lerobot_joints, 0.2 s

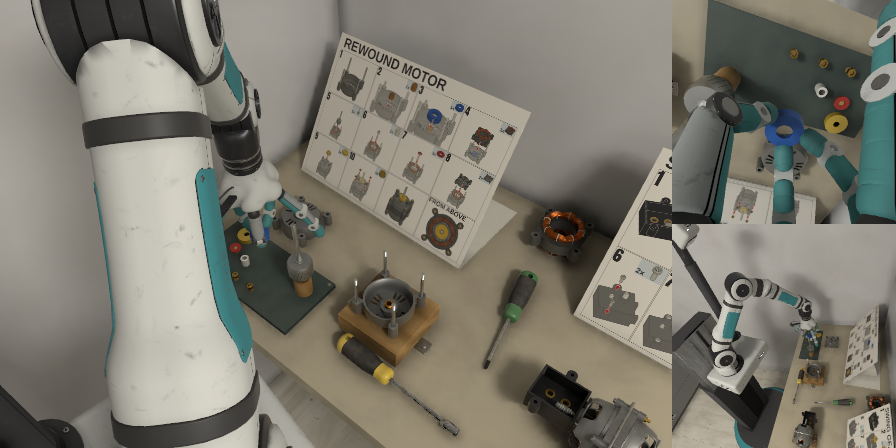R joints -58 31 108 0 41 -6, 333 438 126, 0 0 -100, 44 90 1, 28, tips 0 -22 146, 100 -32 140, 13 18 146, -13 17 147, -97 -32 141. Torso joints 688. Base. Camera 70 -178 817, 39 57 -73, 79 -61 -6
{"j1.pos": -58.0, "j2.pos": 31.1, "j3.pos": 107.7, "j4.pos": 0.0, "j5.pos": 40.7, "j6.pos": -6.1, "grip.pos": 18, "thumb_x.pos": 0.0, "thumb_y.pos": -22.3, "thumb_z.pos": 146.4, "index_x.pos": 100.5, "index_y.pos": -32.5, "index_z.pos": 139.6, "middle_x.pos": 13.5, "middle_y.pos": 17.9, "middle_z.pos": 146.2, "ring_x.pos": -12.7, "ring_y.pos": 17.0, "ring_z.pos": 146.9, "little_x.pos": -97.2, "little_y.pos": -31.5, "little_z.pos": 140.8, "t1.pos": 688.0, "forward.pos": 0.0, "left.pos": 0.0, "turn_left.pos": 0.0}

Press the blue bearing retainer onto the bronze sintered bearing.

{"j1.pos": -58.0, "j2.pos": 26.6, "j3.pos": 107.1, "j4.pos": 0.0, "j5.pos": 45.9, "j6.pos": -6.1, "grip.pos": 8, "thumb_x.pos": 0.0, "thumb_y.pos": -18.3, "thumb_z.pos": 144.7, "index_x.pos": 102.7, "index_y.pos": -33.4, "index_z.pos": 138.0, "middle_x.pos": 10.7, "middle_y.pos": 14.9, "middle_z.pos": 144.5, "ring_x.pos": -8.7, "ring_y.pos": 13.0, "ring_z.pos": 144.9, "little_x.pos": -93.8, "little_y.pos": -30.8, "little_z.pos": 142.5, "t1.pos": 688.0, "forward.pos": 0.0, "left.pos": 0.0, "turn_left.pos": 0.0}
